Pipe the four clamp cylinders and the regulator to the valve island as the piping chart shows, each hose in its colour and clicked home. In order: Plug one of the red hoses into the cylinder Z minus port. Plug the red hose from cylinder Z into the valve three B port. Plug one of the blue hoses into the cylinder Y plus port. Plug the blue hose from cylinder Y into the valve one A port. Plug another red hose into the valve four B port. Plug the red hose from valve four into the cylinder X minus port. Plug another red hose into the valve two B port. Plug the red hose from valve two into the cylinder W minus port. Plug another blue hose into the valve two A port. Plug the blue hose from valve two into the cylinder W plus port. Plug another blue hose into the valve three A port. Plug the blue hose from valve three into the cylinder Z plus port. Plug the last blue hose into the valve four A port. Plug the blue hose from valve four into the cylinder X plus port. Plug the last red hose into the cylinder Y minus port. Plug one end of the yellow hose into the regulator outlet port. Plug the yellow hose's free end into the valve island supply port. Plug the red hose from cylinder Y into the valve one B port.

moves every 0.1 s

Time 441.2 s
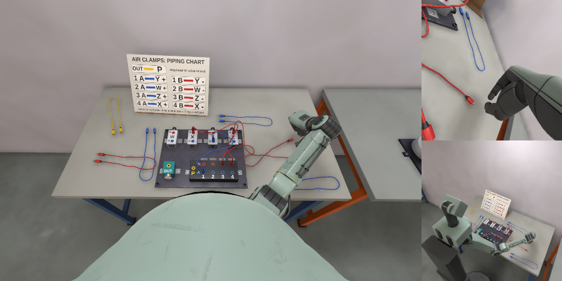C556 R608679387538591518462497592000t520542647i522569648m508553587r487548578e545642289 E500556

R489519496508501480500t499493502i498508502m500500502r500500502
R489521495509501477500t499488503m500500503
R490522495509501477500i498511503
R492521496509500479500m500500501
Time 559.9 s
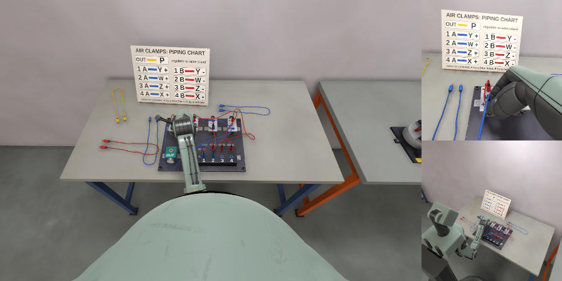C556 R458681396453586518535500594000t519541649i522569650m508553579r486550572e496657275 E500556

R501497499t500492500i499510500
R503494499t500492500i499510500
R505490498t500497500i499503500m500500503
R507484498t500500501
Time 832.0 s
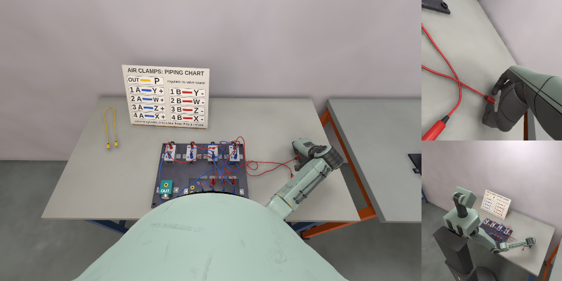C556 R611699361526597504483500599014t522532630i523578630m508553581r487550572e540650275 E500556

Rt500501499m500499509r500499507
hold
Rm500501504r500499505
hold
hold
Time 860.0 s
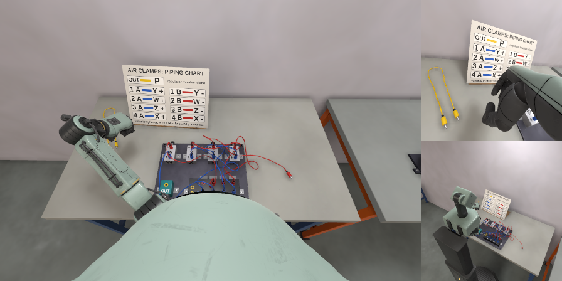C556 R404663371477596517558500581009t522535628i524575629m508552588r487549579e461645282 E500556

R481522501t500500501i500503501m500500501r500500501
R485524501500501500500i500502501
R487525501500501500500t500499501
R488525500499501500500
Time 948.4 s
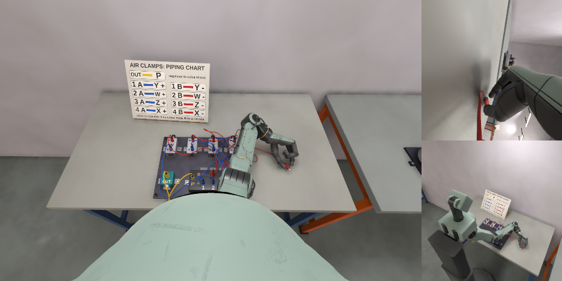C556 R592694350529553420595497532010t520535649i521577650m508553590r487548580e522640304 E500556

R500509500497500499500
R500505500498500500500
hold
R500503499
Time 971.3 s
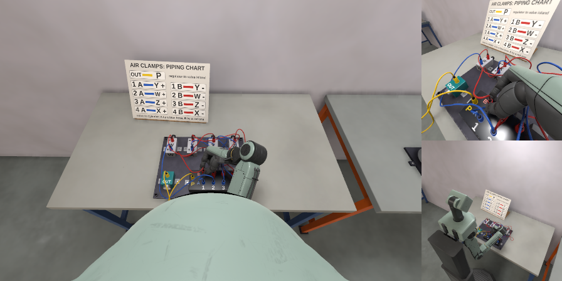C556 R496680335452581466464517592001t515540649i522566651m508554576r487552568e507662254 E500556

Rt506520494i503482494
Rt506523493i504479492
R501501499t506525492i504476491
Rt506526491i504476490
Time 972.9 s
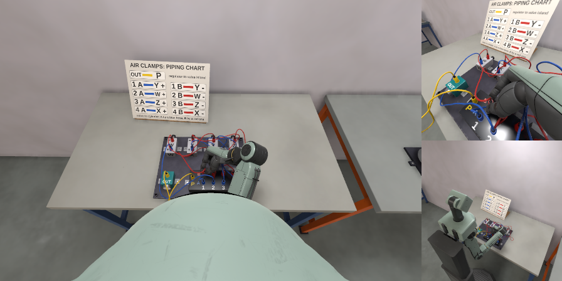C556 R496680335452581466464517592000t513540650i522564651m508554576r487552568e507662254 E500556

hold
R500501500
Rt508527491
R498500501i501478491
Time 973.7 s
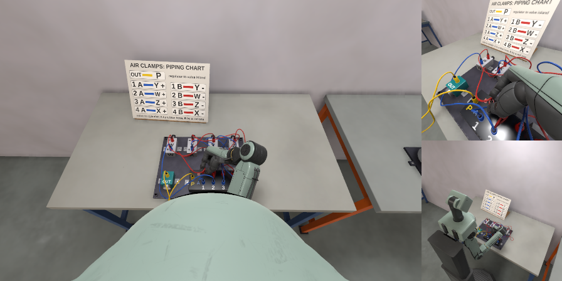C556 R496680335452581466464517592000t511541649i522564651m508554576r487552568e507662254 E500556

R500503501
hold
R500503501
R500503501
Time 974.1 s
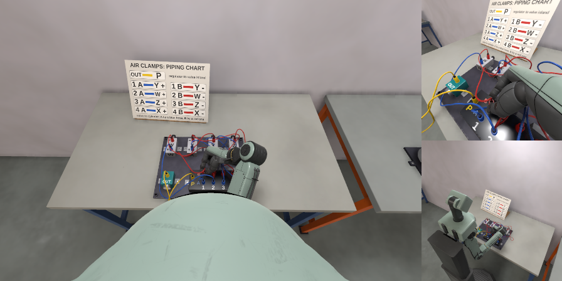C556 R496681335452581466464517592000t511541649i522563651m508554576r487552568e507662254 E500556

hold
hold
R499503501
hold
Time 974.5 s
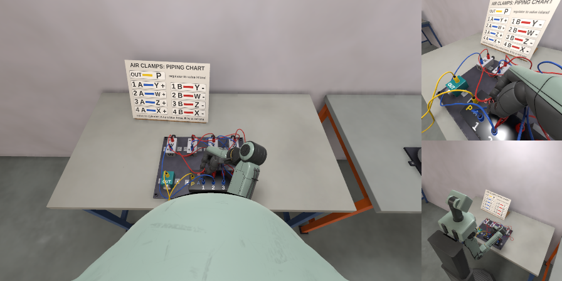C556 R495681335452581466464517592000t511541649i522563651m508554576r487552568e507662254 E500556

R498503501
R498502502
hold
R498503501
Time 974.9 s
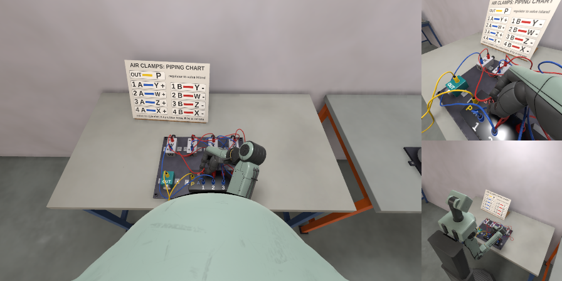C556 R495681335452581466464517592000t511541649i522563651m508554576r487552568e507662254 E500556

hold
R499503501
hold
hold
hold
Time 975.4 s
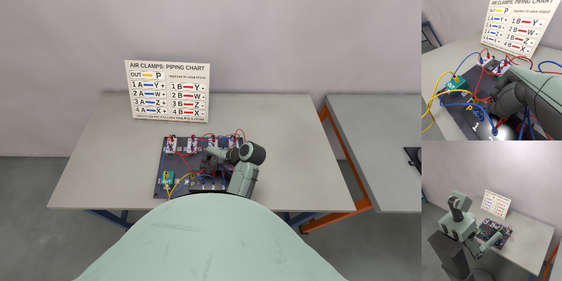C556 R495681335452581466464517592000t512540649i522563651m508554576r487552568e507662254 E500556

R499504501
hold
R499505501
hold
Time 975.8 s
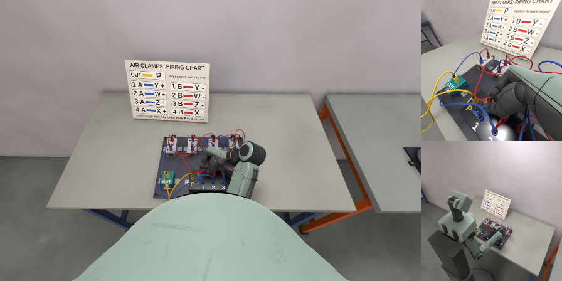C556 R495682336452581466464517592000t512540650i522563651m508554576r487552568e507662254 E500556

hold
hold
hold
R500502500t509526492i504480492m500499501
R500500500t508515496i501493497m500499506r500498505
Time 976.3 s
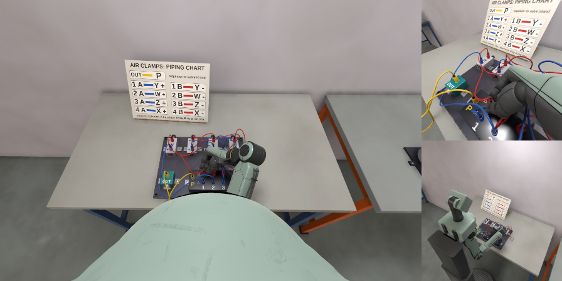C556 R495681335452581466464517592000t512540650i522563651m508554576r487552568e507662254 E500556

R500500501t507502498i499506499m500499507r500497508
Rt507497499i498512500m499498510r500498507
Rt506496499i498510499m499499509r500499507
Rt504497500i499509500r500499505
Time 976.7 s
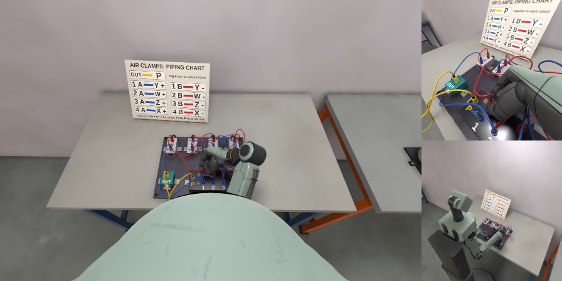C556 R495681335452581466464517592004t518539649i522571650m508552585r487549575e507662253 E500556

R501499499503499500500t502498500i499502500
R502498498507498501500t499500500
R503498498508498501500
R503497498508498501500i500499500
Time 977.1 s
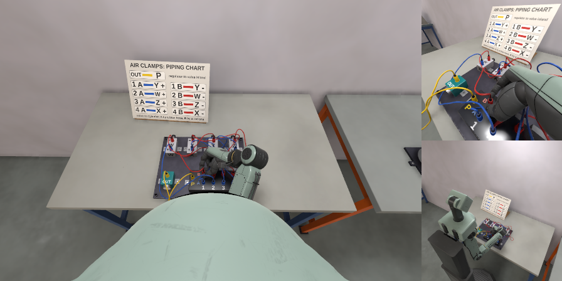C556 R496681335452583472462509592008t520537648i521576650m508552590r487548579e506662251 E500556

R502498498508498501500
R502499498507499501500
hold
hold
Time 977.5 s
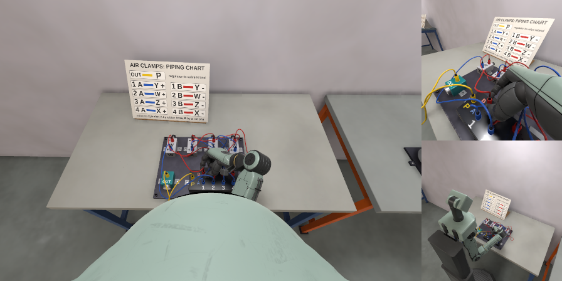C556 R497680335452585479460500592007t519537648i521575650m508552590r487548579e505662248 E500556

hold
R500500501t500503500i500496500
Rt500504500i501494500
Rt500504500
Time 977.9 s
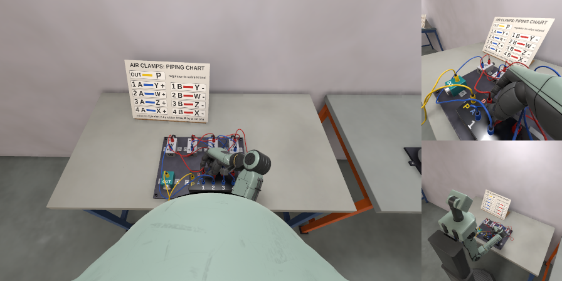C556 R497680335452585479460500592004t520539648i521572651m508552590r487548579e505662248 E500556

Rt500504500i501494500
Rt500505499i501493498
Rt502519494i504479493m500500497r500501497
Rt503532487i506467485m501500496r500500496
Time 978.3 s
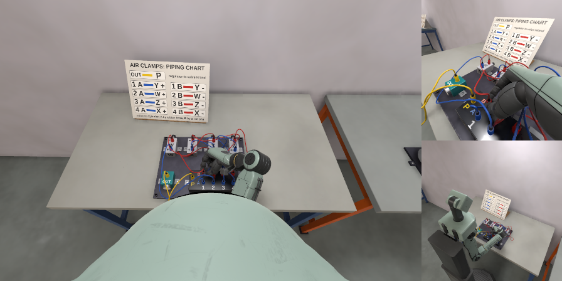C556 R497680335452585479460500592001t520540649i522569651m508552590r487548579e505662248 E500556

Rt504536484i506465482
Rm500500496r500500497
Rt505535485m500500496r500500497
Rm500500496r500500497
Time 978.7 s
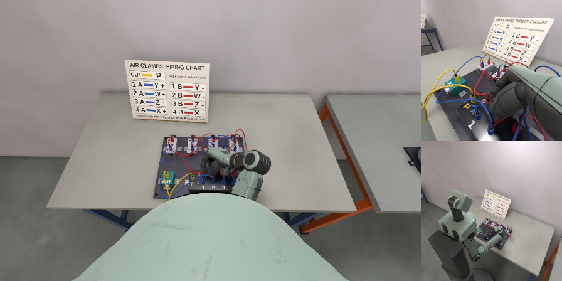C556 R497680335452585479460500592000t519542648i522568650m508552584r487548575e505662248 E500556

Ri506465483m500500496r500501497
R500501500m500500496r500501497
hold
R499502499t505536485i506465482m500500497r500501497
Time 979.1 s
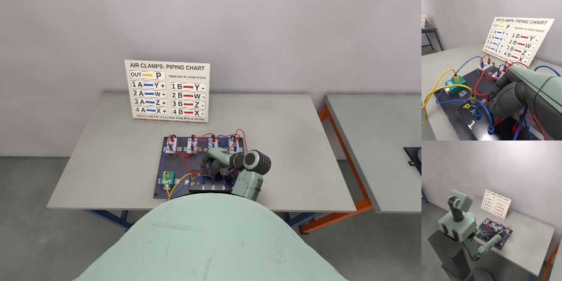C556 R497680335452585479460500592000t518542648i522567651m508552579r487549571e505662248 E500556

R499504499
R499506499m500501498r500501498
R499508499i506464482r500502498
R499509499
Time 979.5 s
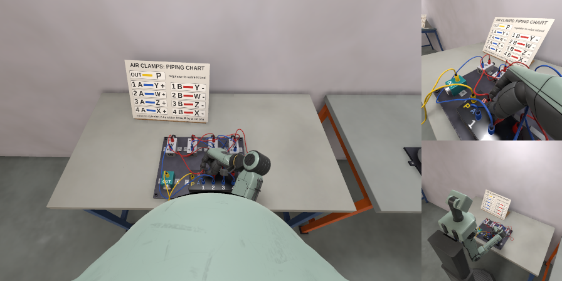C556 R497681335452585479460500592000t519542649i523568651m508553577r487551568e505662248 E500556

R499510499
R499510499
R499510499
hold
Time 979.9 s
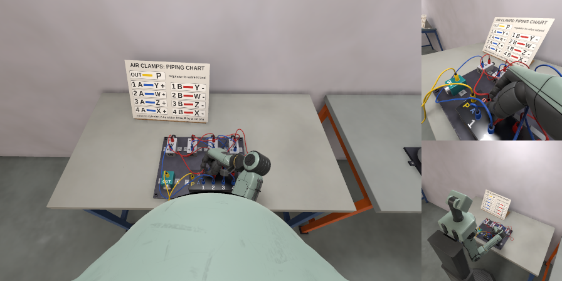C556 R497681335452585480460499592000t519542649i523568651m508553577r487552567e505662248 E500556

hold
hold
hold
R500509500
hold
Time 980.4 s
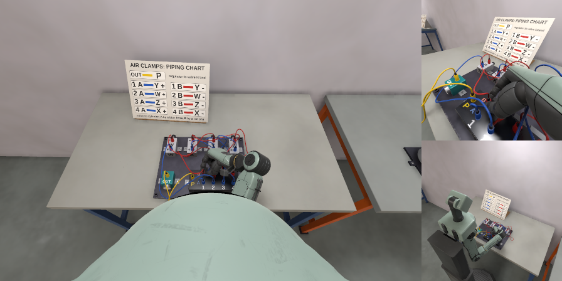C556 R497681335452585480460499592000t519542649i523568651m508553577r487552567e505662248 E500556

R500509500
hold
hold
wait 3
R500509500
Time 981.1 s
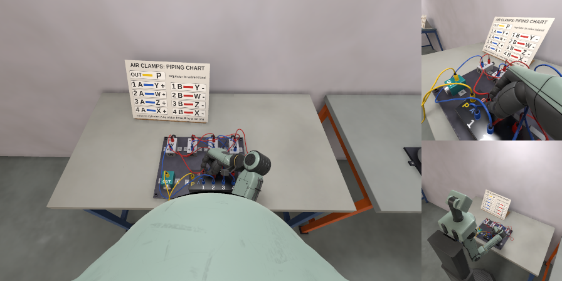C556 R497682336451585479460499592000t520542649i523568651m508553577r487552567e505662248 E500556

hold
hold
R500509499
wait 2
R500510500
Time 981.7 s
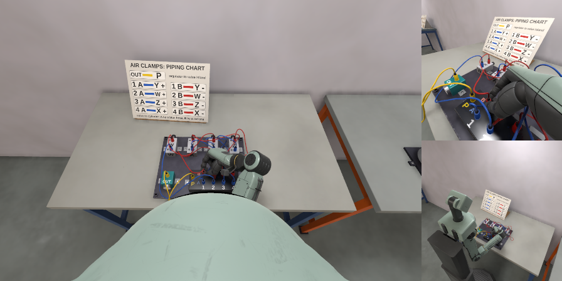C556 R497682336451585479460499592000t520543649i523568651m508553577r487552567e505662248 E500556

hold
hold
R500509500
hold
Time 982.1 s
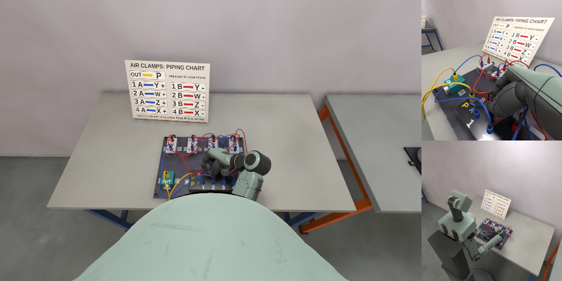C556 R498682336451585479460499592000t520543649i523568651m508553577r487552567e505662249 E500556

hold
hold
R500509499
R500510499
hold
R500510499
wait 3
R500504499t503532486i506467484r500499501
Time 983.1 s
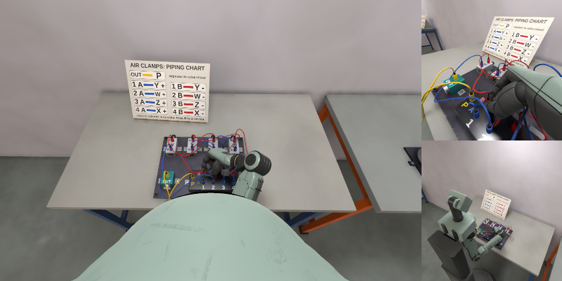C556 R498682336451585480460499592000t520543649i523568651m508553577r487552567e505662248 E500556

R500499500t501517494i502483493m500501504r500498505
R500499500t500499499i500502498m500499506r500498506
Rt500493500i499509499m500499508r500497509
R501500500t500492500i499509499r500498508
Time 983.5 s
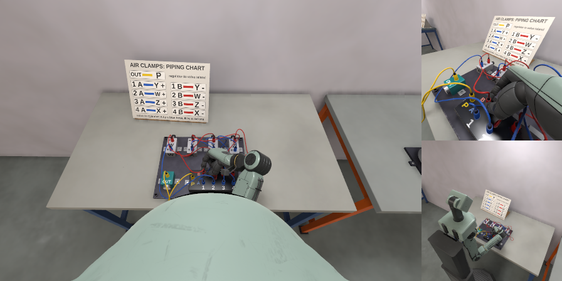C556 R498682335452585479460500592002t520541648i522571650m508553582r487549573e505662248 E500556

Rt499492500i498508500r500499506
R500498501t499495500i499503500m500500503
R501496500i500500501
R502492500m500500503
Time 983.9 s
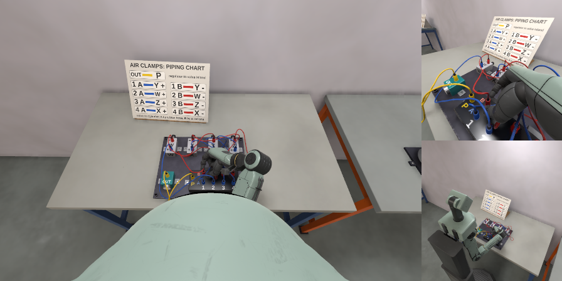C556 R498681335452585479460500592013t519533648i520578650m508552587r487548579e505662248 E500556

R503488501m500500503
R505485503t500501501
R508484504t500502501
R511484504
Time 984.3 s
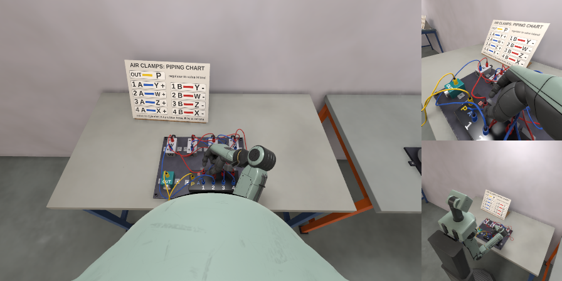C556 R500674336452585479460500592012t519534649i521577650m508552589r487548579e507662252 E500556

R511484505t500502500
R508488504
R505493502500499500500
R502497501
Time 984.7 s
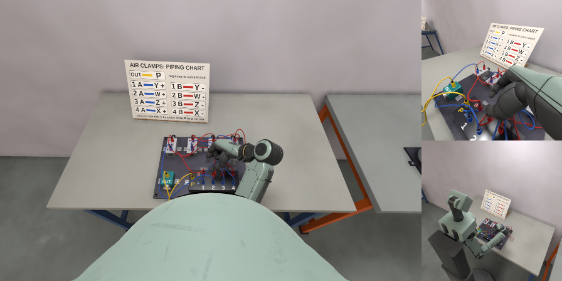C556 R504669338452585479460500592010t519535649i521577650m508552590r487548579e510661257 E500556

R501499501
hold
hold
hold
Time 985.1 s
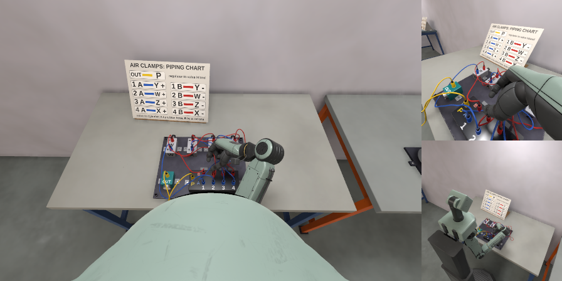C556 R504669338452585479460500591010t519535649i521577650m508552590r487548579e511661257 E500556

R498500499500501498500
R497500498501503494500
R495499497502505490500
R493499497502506487500
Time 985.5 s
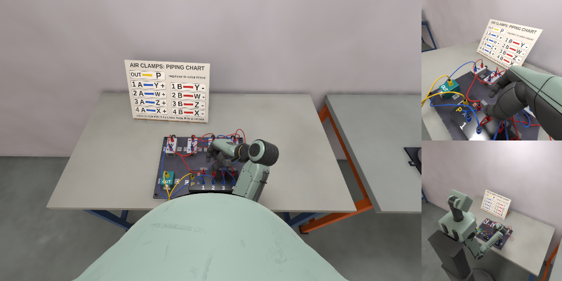C556 R503669337461590483465503594010t519535649i521577650m508552590r487548579e509662255 E500556

R492499497502507484500
R492500497501507483500
R492500496501507483500
R492500497500507483500
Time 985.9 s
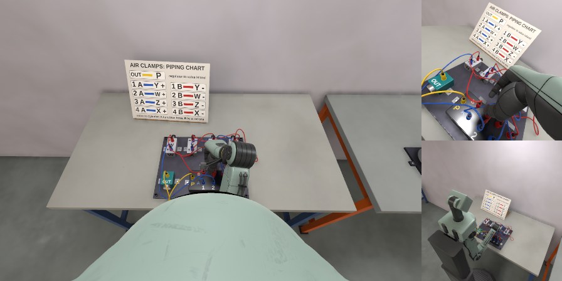C556 R501669336484598487477509597010t519535649i521577650m508552590r487548579e505662249 E500556

R492500497500507483500
R492500497499506484500
R492501498499505484500
R492501499499505484500
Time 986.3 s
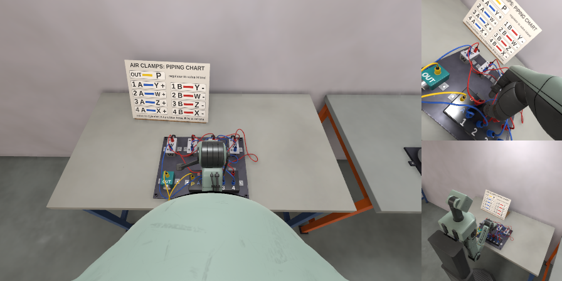C556 R498669335508599487489514598010t519535649i521577650m508552590r487548579e503662247 E500556

R494504498498505487500
R496509498498503490500
R497514499499501494500
R499517500
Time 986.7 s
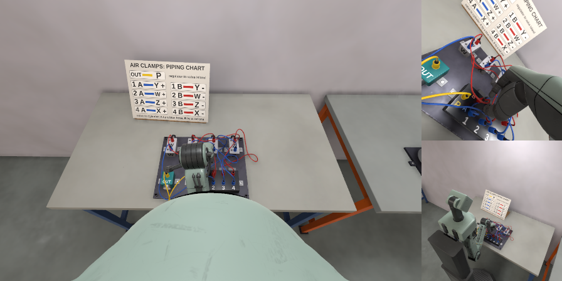C556 R497674334520597484496517598010t519535649i521577650m508552590r487548579e503662246 E500556

R500518500
R500517500
R500514500
R500510500
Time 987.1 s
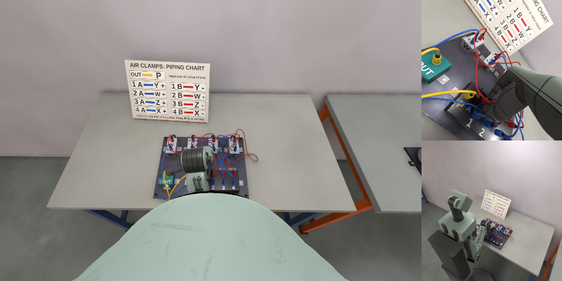C556 R497680335520597484496518598010t519535649i521577650m508552590r487548579e504662242 E500556

R500507500t501500499
R500505499
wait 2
Ri500498499
hold
Rt501499501
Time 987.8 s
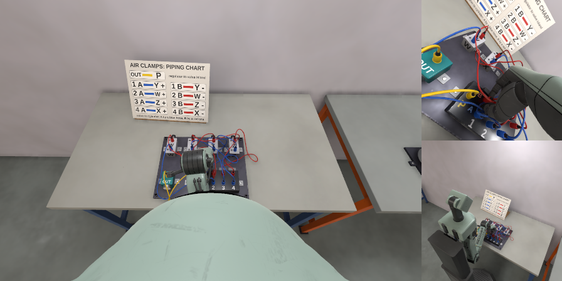C556 R497682334520597484495517598010t519536648i520578650m508552590r487548579e504662240 E500556

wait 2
R501500499i500497500
hold
R502499497t500499500
R504499496
R505500495i500496498
